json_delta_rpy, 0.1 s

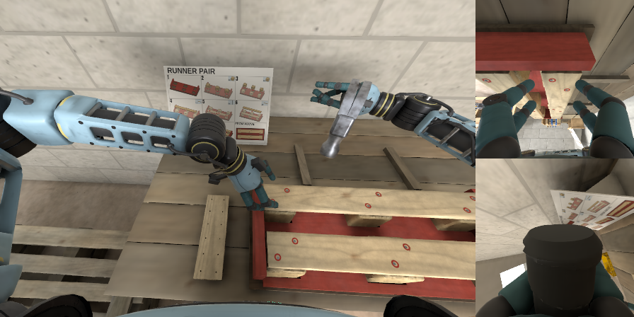R 599 -245 260, 52 85 0, -29 17 -94, 0, tips 19 24 126, 19 34 141, -19 8 139, -19 -11 140. L 344 -74 125, -3 -57 -82, 100 -5 0, 59, tips 19 38 131, 19 -37 131, -19 -38 131, -19 38 131. Base. Head 0 50. Camera 131 -2 517, 63 0 -77, 0 -100 0

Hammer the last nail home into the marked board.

{"base": {"forward": -0.4, "left": 4.6, "turn_left": 0.0}}
